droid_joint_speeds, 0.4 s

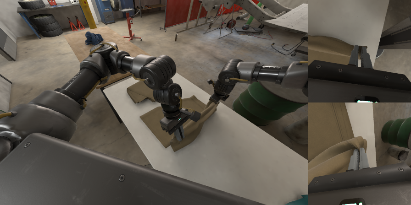R joints 99 21 -121 89 -69 -17 -77, 642 -264 146, 38 -26 -89, 73 -51 46, 4. L joints 88 10 -83 126 -67 6 -97, 300 -48 233, -28 -41 -87, -82 57 0, 9. Torso joints 797. Base. Head 15 52. Camera 123 19 665, 59 16 -79, 26 -97 0

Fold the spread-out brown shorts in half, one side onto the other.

[0.04, 0.26, -0.02, 0.35, -0.09, -0.12, 0.23, 1.00, 0.02, -0.18, -0.01, -0.06, -0.01, 0.02, -0.03, 0.95, 0.000, 0.033, 0.001, 0.151, 0.00, 0.00]
